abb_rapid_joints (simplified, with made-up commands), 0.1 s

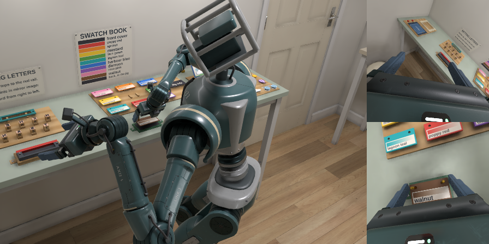R joints 86 40 -106 132 -130 100 128, 395 -186 42, 46 -32 -83, -57 -82 1, 99. L joints -14 62 65 136 77 -86 -149, 367 429 315, 88 0 -48, 9 -98 17, 110. Torso joints 374. Base. Camera -222 1080 934, 27 -79 -54, -93 -37 7
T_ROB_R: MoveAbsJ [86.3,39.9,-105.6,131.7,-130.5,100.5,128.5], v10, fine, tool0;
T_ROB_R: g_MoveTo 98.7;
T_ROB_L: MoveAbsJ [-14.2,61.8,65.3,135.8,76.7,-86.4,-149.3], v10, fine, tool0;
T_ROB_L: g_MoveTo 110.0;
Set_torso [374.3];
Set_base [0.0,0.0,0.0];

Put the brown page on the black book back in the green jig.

T_ROB_R: MoveAbsJ [85.7,39.8,-106.0,131.4,-131.4,100.1,128.7], v40, fine, tool0;
T_ROB_R: g_MoveTo 86.0;
Set_base [-0.2,-0.2,0.0];
